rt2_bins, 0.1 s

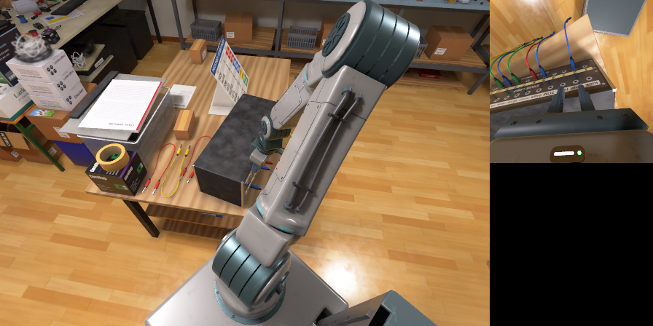R 320 -298 936, 22 4 -97, -21 98 0, 27. Base. Head -44 52. Camera -22 98 1615, 44 -43 -79, -70 -72 0

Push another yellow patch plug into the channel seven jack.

0 145 132 142 128 133 112 193 128 128 128 128 128
